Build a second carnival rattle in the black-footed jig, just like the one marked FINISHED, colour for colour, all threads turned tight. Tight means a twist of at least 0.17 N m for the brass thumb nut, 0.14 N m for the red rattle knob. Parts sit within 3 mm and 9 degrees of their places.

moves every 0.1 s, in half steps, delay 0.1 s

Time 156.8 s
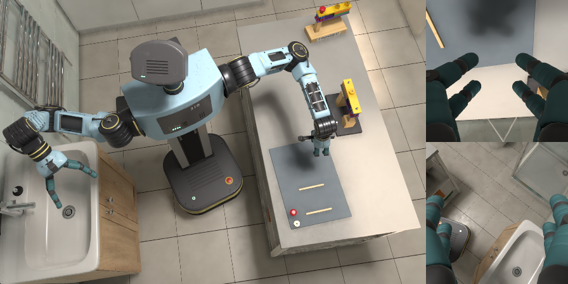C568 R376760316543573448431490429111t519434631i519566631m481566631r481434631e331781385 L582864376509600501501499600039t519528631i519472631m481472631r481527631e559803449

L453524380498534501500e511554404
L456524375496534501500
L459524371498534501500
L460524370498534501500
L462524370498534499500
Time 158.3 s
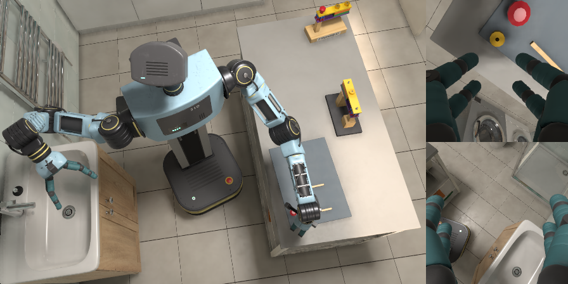C568 R375760315543573448431490428111t519434631i519566631m481566631r481434631e331781385 L564879303507600495562499578040t519528631i519472631m481472631r481527631e543814380

hold
hold
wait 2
L501498504
L503498505
hold
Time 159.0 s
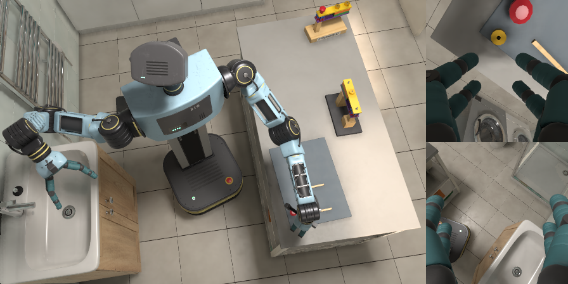C568 R375760315543573448431490428111t519434631i519566631m481566631r481434631e331781385 L564879303507600495562500578040t519528631i519472631m481472631r481527631e544814380

hold
hold
L499500502
R501508504e500510500 L499510502e500510500
R501522504e500524500 L499524504e500524500
R501534502e500534500 L501534504e500536500
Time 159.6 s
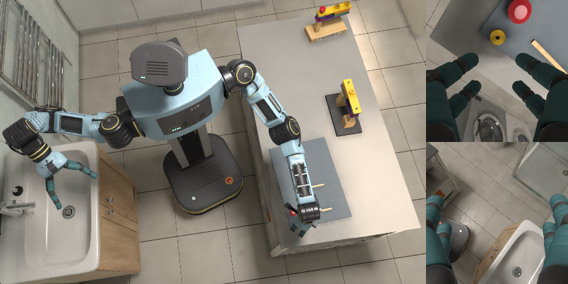C568 R375761316543573448431490428111t519434631i519566631m481566631r481434631e331783385 L564880303507600495562500578040t519528631i519472631m481472631r481527631e544816380

R499532502e501534498 L501532502e500534500
R499520502 Le501522498
L499506502
hold
hold
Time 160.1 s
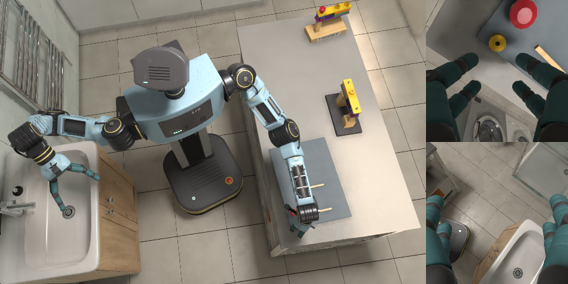C568 R375766315544573448431490428111t519434631i519566631m481566631r481434631e331787384 L564885303507600495562500578040t519528631i519472631m481472631r481527631e544821381

hold
hold
L502514501
L502528501
L501542502
